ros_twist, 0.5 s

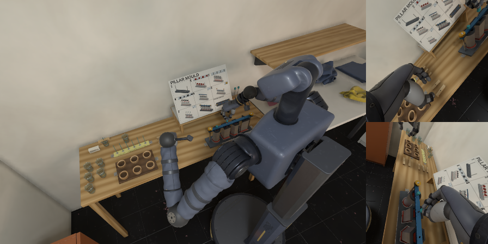R 427 -121 198, 0 0 -100, 68 74 0, 0, tips 14 41 124, 21 52 124, 4 53 124, -10 41 65, -22 40 59. L 430 268 217, 0 0 -100, -87 50 0, 31, tips 16 -24 124, 24 -70 125, 7 -70 125, -10 -40 66, -22 -39 59. Base. Camera -176 536 1097, 60 -34 -72, -56 -83 -8

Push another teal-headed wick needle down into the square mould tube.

right_twist: {linear: {x: 0.003, y: 0.000, z: -0.015}, angular: {x: 0.00, y: 0.00, z: 0.00}}
right_gripper: {position: 0.000}
right_thumb: {thumb_x: 0.000, thumb_y: 0.000, thumb_z: 0.000}
right_index: {index_x: 0.000, index_y: -0.004, index_z: 0.001}
right_middle: {middle_x: 0.000, middle_y: 0.002, middle_z: 0.002}
right_ring: {ring_x: 0.000, ring_y: 0.000, ring_z: 0.000}
right_little: {little_x: 0.000, little_y: 0.000, little_z: 0.000}
left_twist: {linear: {x: 0.000, y: 0.000, z: 0.000}, angular: {x: 0.00, y: 0.00, z: 0.00}}
left_gripper: {position: 0.031}
left_thumb: {thumb_x: 0.000, thumb_y: 0.000, thumb_z: 0.000}
left_index: {index_x: 0.000, index_y: 0.000, index_z: 0.000}
left_middle: {middle_x: 0.000, middle_y: 0.000, middle_z: 0.000}
left_ring: {ring_x: 0.000, ring_y: 0.000, ring_z: 0.000}
left_little: {little_x: 0.000, little_y: 0.000, little_z: 0.000}
cmd_vel: {linear: {x: 0.000, y: 0.000}, angular: {z: 0.000}}
